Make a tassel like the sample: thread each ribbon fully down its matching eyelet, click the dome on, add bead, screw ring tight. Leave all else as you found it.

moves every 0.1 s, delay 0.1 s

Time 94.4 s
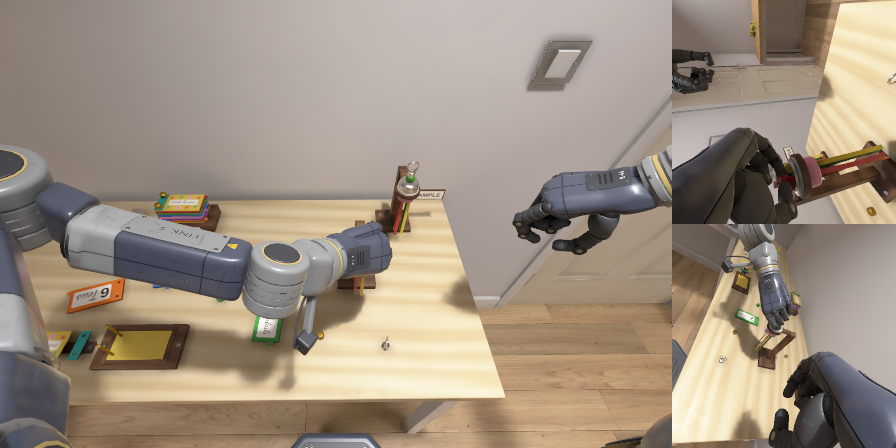C549 R579589315500600500409500542006t518532606i518562608m507543574r490540566l479539560e631571243 L515611330499564577400500499000t517465606i518443608m507457568r490459560l478459555e415557305 E500549

hold
L499500499
hold
Lt501498500
Lt500499500i500501500
Lt500501500i500499500
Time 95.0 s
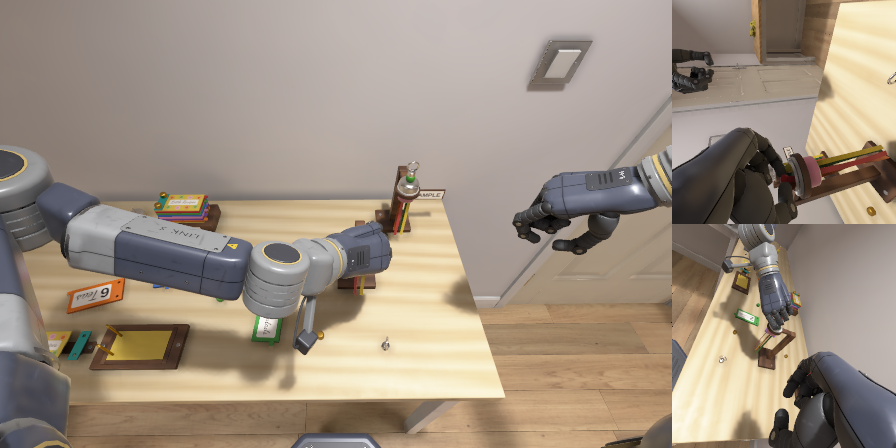C549 R579589315500600500409500542006t518532606i518562608m507543574r490540566l479539560e631571243 L515611330499564577400500499000t517465606i518443608m507457568r490459560l478459555e415557305 E500549

Lt500502500i500498500
Lt500503500i500497500
hold
hold
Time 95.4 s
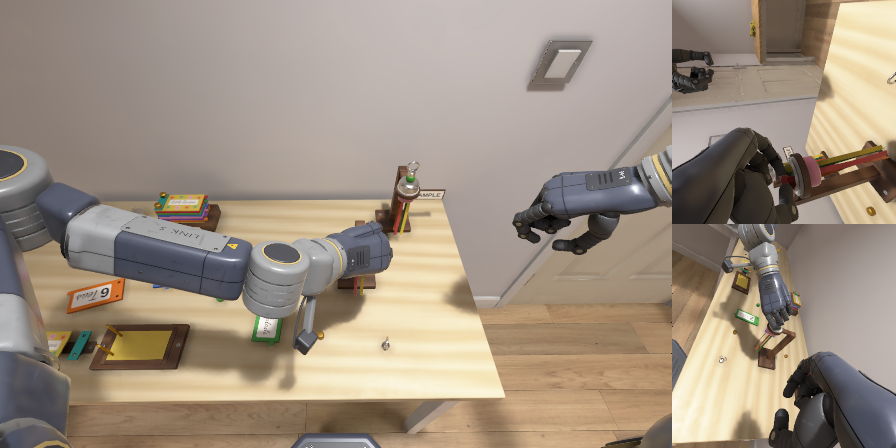C549 R579589315500600500409500542006t518532606i518562608m507543574r490540566l479539560e631571243 L515611330499564577400500499003t517467607i519442607m507457568r490459560l478459555e415557305 E500549

Li499498500
Lt500500499
hold
hold
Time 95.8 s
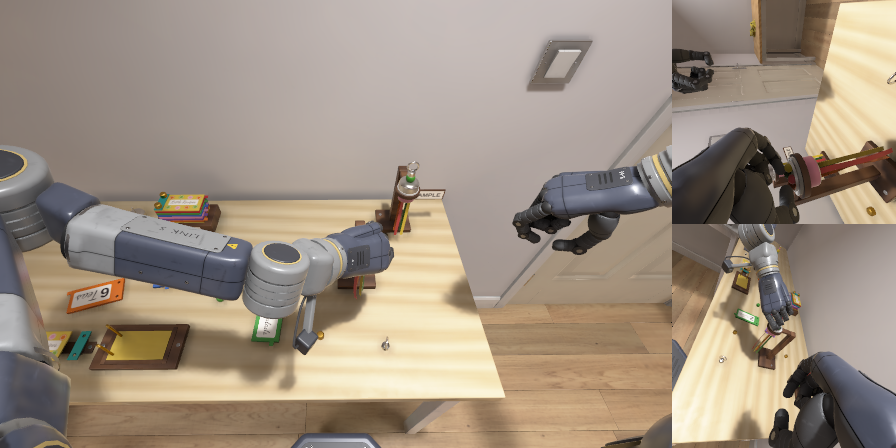C549 R579589315500600500409500542006t518532606i518562608m507543574r490540566l479539560e631571243 L515611330499564577400500499005t517468607i518439607m507457568r490459560l478459555e415557305 E500549

hold
hold
hold
hold
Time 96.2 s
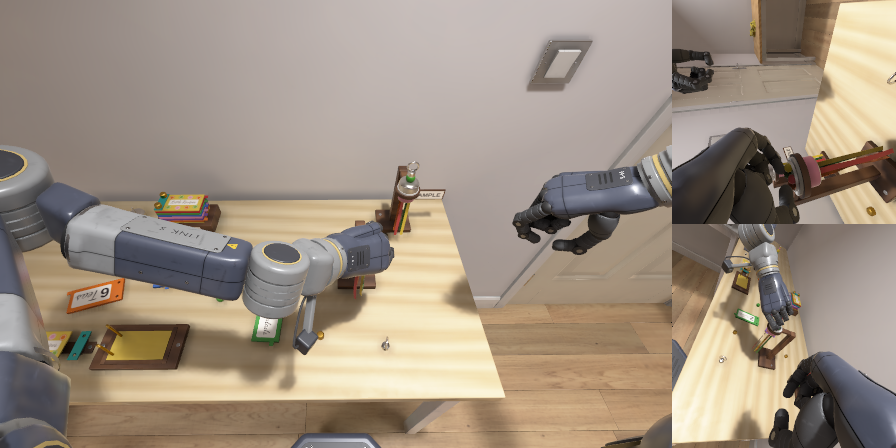C549 R579589315500600500409500542006t518532606i518562608m507543574r490540566l479539560e631571243 L515611330499564577400500499005t517468606i518439607m507457568r490459560l478459555e415557305 E500549

hold
hold
hold
L499490495
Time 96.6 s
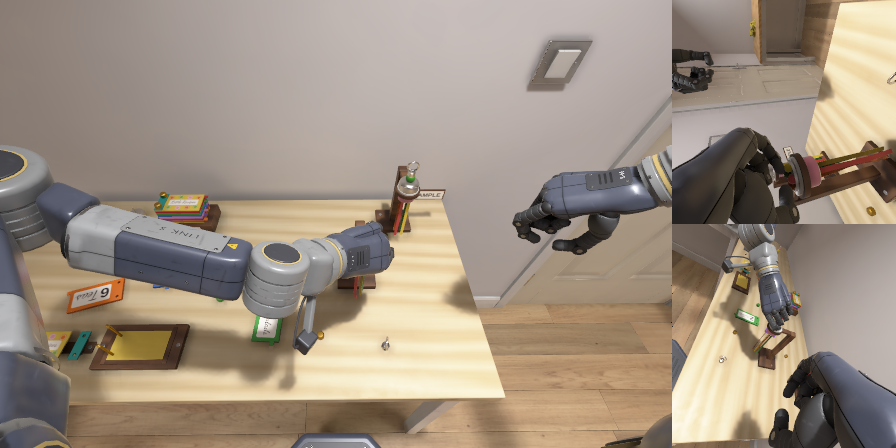C549 R579589315500600500409500542006t518532606i518562608m507543574r490540566l479539560e631571243 L515611330499564577400500499005t517468606i518439607m507457568r490459560l478459555e415557305 E500549

L499481491i500501500
L499478490i500499500m500500502r500500502l500500501
L500480491m500500504r500501503l500501503
L500488494m500500505r500501504l501502503
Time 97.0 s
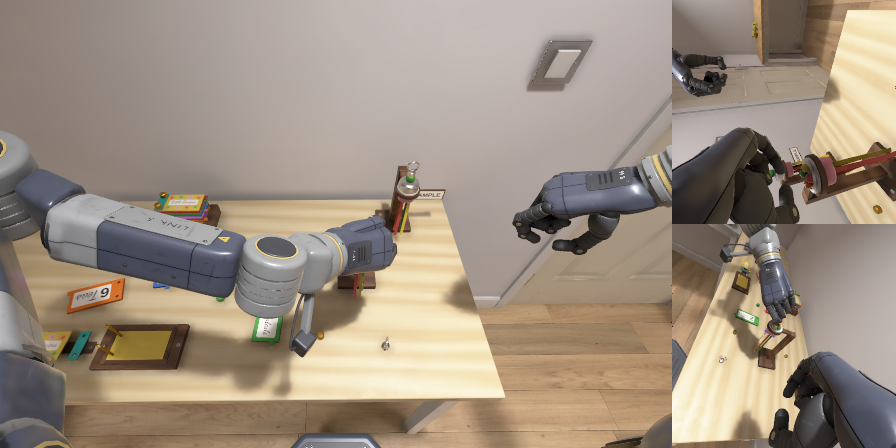C549 R579589315500600500409500542006t518532606i518562608m507543574r490540566l479539560e631571243 L515604327499564577400500499006t517468606i518438607m507457569r490459561l478459555e415552305 E500549

L499496497l501501503
Lr500500502
Lm499500501r500500502
Ll500500501 B500501500
B503508500
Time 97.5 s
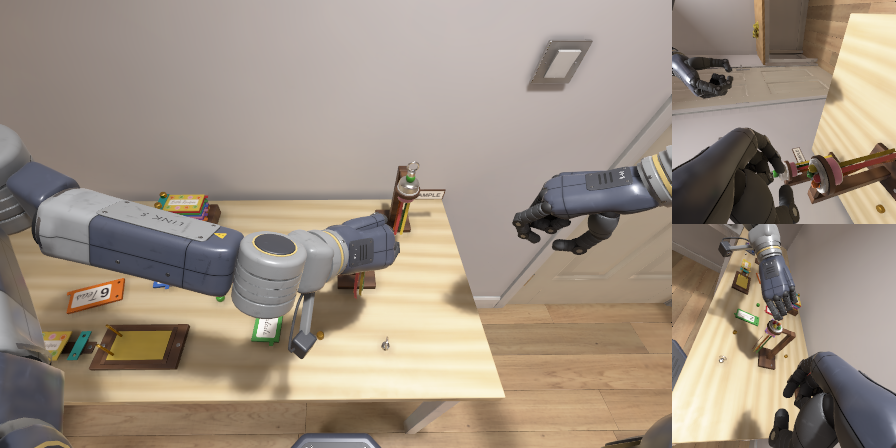C549 R579589315500600500409500542006t518532606i518562608m507543574r490540566l479539560e631571243 L515602326499564577400500499006t517468606i518438607m506457573r490460565l479461559e416550305 E500549

B507521500
B512535500
B515546500
B517551501
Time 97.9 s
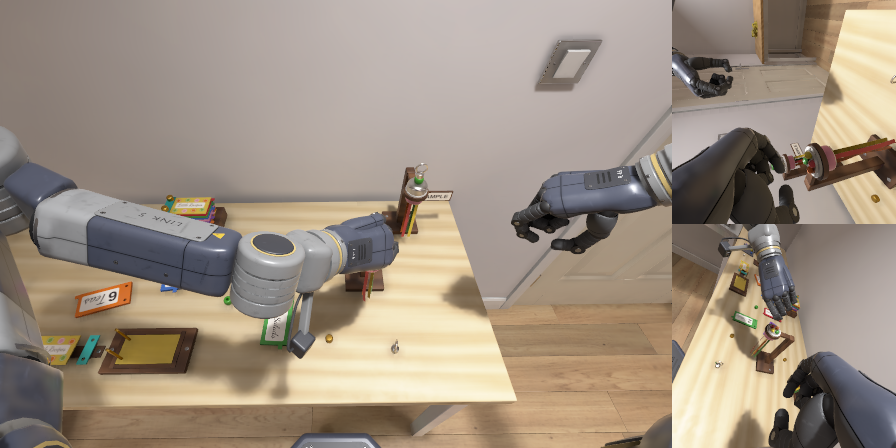C549 R578589315499600500409499542006t518532606i518562608m507543574r490540566l479539560e628571244 L514602327499564577400500499006t517468606i518437607m506457574r490460566l478461560e412550305 E500549

B517551501
B516546500
R505500498500501500500 B513536500
R504500498 B508523500
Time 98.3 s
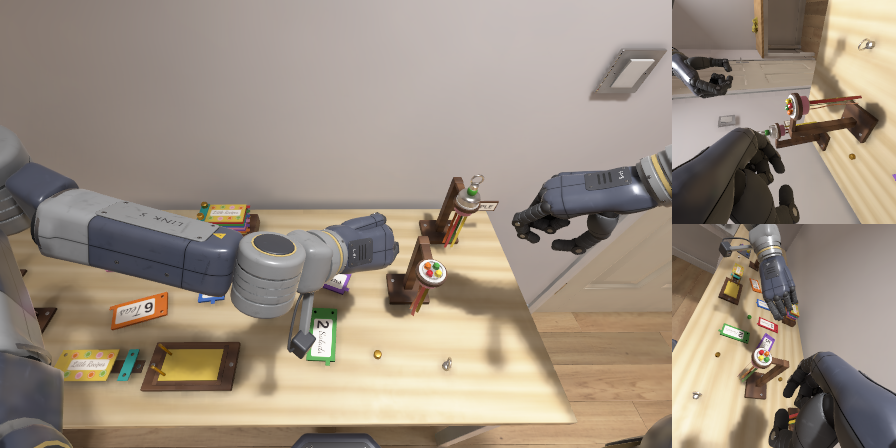C549 R580589315500600500409500542006t518532606i518562608m507543574r490540566l479539560e632571243 L516602326499564577400501499006t517468606i518437607m506457574r490460566l478461560e417550304 E500549

B503509500
hold
hold
hold
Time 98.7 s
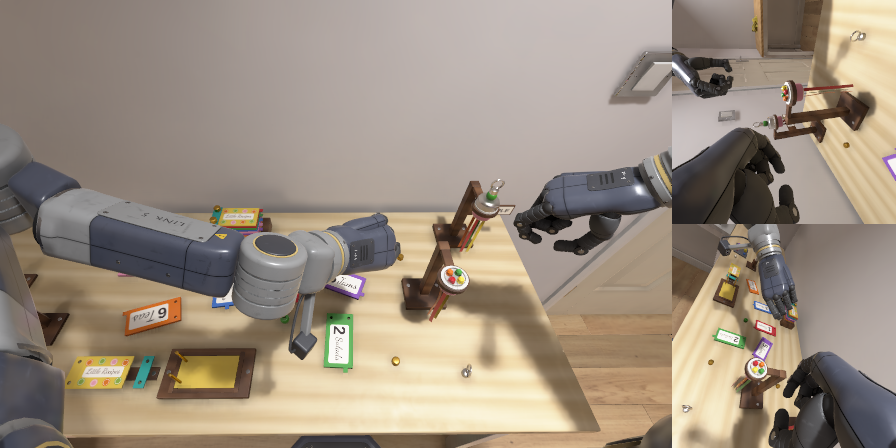C549 R580589315500600500409501542006t518532606i518562608m507543574r490540566l479539560e632571242 L516602326500564577400500499006t517468606i518437607m506457574r490460566l478461560e417550305 E500549

hold
hold
R497499499
hold
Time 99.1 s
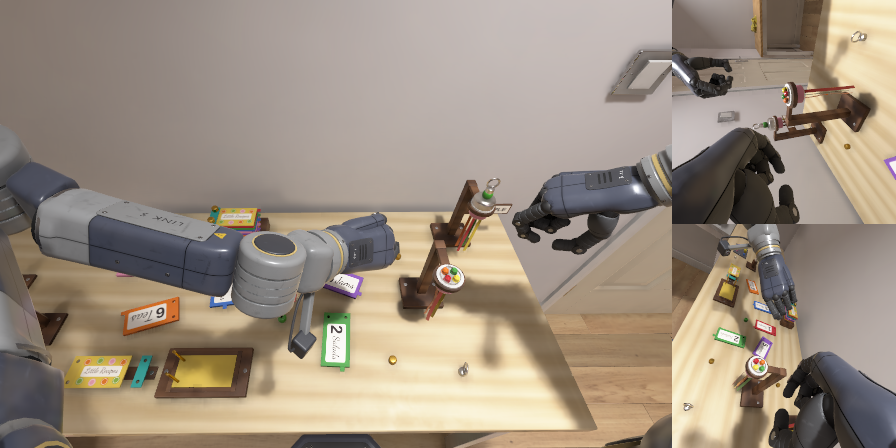C549 R579589315500600500409500542006t518532606i518562608m507543574r490540566l479539560e631571243 L515602326499564577400500499006t517468606i518437607m506457574r490460566l478461560e416550305 E500549

hold
hold
Lt500500501i500500501
Lt501503505i499496506
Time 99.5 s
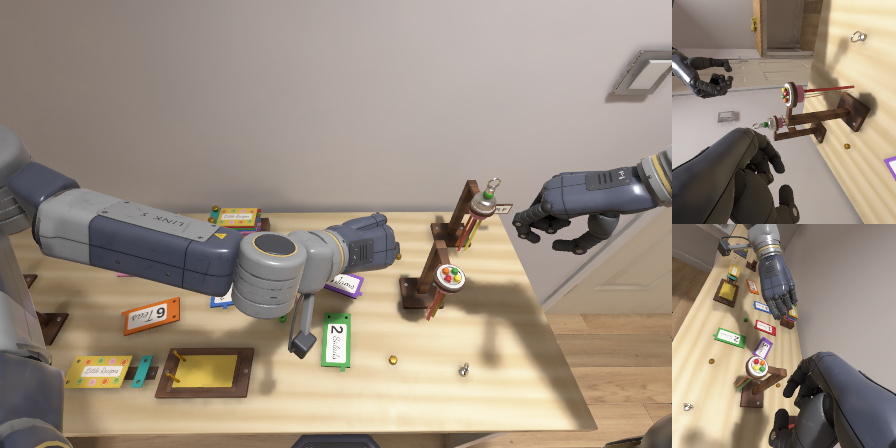C549 R579589315500600500409500542006t518532606i518562608m507543574r490540566l479539560e630571243 L515602326499564577400500499006t517468606i518437607m506457574r490460566l478461560e415550305 E500549

Lt500514514i497483515
Lt500528518i497468516
Lt499535512i499467509
Lt498529503i500476500
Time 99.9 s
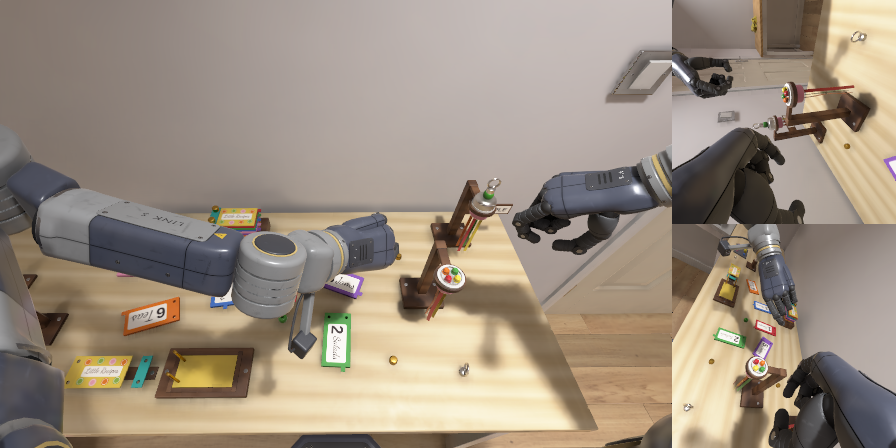C549 R579589315500600500409500542006t518532606i518562608m507543574r490540566l479539560e631571243 L515602326499564577400500499041t518489624i515411626m506457574r490460566l478461560e416550305 E500549

Lt498516498
Lt498507498
hold
R501499498 L497500500t499497501i500504501
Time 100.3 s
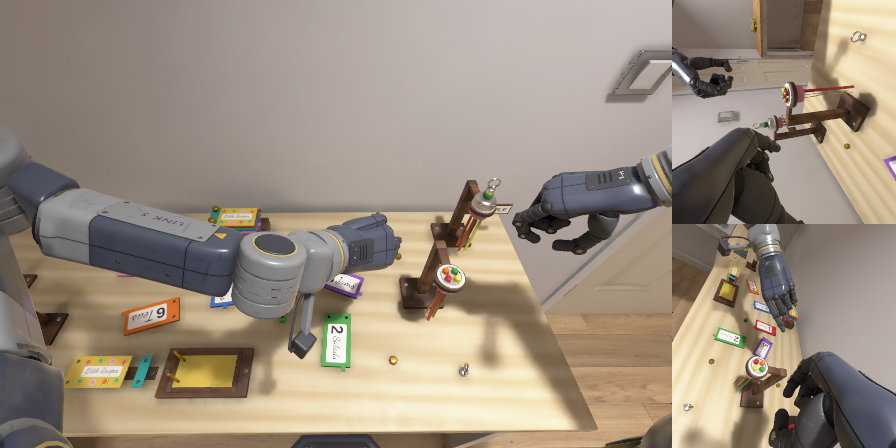C549 R579589315500600500409500542006t518532606i518562608m507543574r490540566l479539560e631571243 L515602326499564577400500499071t515512623i515394624m506457574r490460566l478461560e416550305 E500549

R511499495 L488502503498497499500t500489502i500511502
R523499491 L477504508495493498500t500489501i500511501
R537499485e499504480 L463506514493489497500t500488500i500513500
R549499481e499501475 L452508519491485496500t500491500i500511500
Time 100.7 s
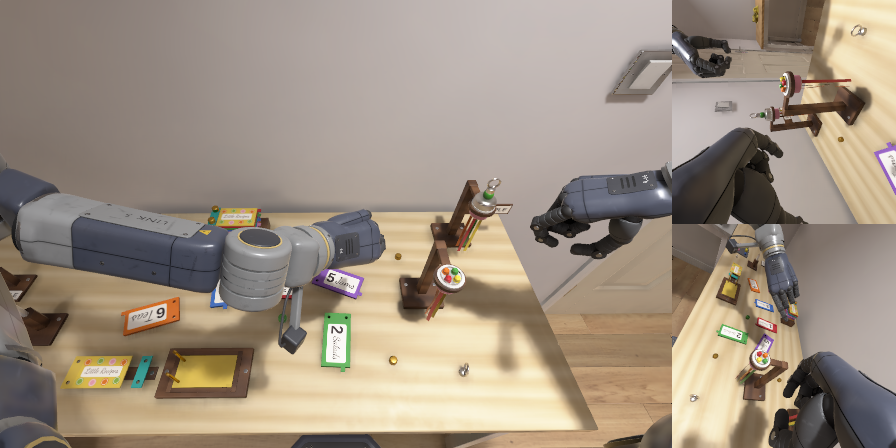C549 R587589312500600500409500542006t518532606i518562608m507543574r490540566l479539560e630572240 L508604329495568573400502491054t515501625i515406625m506457574r490460566l478461560e411551302 E500549

R554499480e498501477 L446509521490484496500t500490500i500505500
R553499481e498500482 L445510522489484496500t500495500i500504500
R543500484e499497488 L444511522489483496500t500497500
R530500489e500496494 L444511523489483496500t500500499
